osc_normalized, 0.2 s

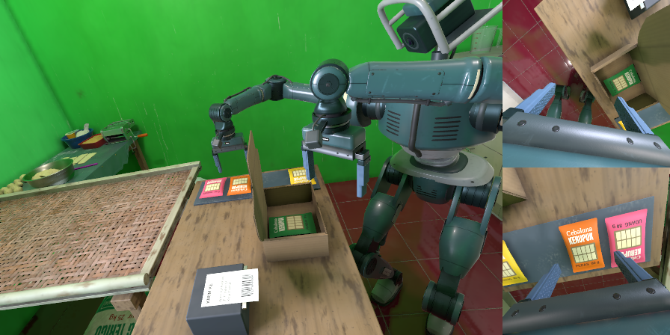R 423 -496 95, -1 1 -100, 72 -69 -1, 99. L 487 -32 219, 0 0 -100, 0 -100 0, 110. Base. Camera 891 239 531, -53 -71 -46, -73 66 -18

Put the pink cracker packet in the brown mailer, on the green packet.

[0.202, -0.187, -0.044, 0.000, 0.000, 0.000, -0.80, 0.000, 0.000, 0.000, 0.000, 0.000, 0.000, -1.00, 0.000, 0.000, 0.000]
